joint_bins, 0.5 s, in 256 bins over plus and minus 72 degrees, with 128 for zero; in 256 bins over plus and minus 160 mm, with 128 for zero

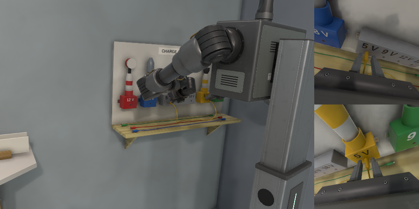R joints 8 38 -1 116 -44 -54 -98, 579 -388 135, 82 0 -57, -14 -97 -21, 25. L joints 58 4 -81 90 -27 -76 -71, 613 -81 135, 80 -17 -58, -13 -99 11, 26. Torso joints 831. Base. Camera -493 957 446, 75 -63 -22, -63 -77 6

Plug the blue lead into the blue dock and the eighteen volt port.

111 119 125 147 173 101 81 59 113 134 147 147 118 105 126 61 128 128 128 128
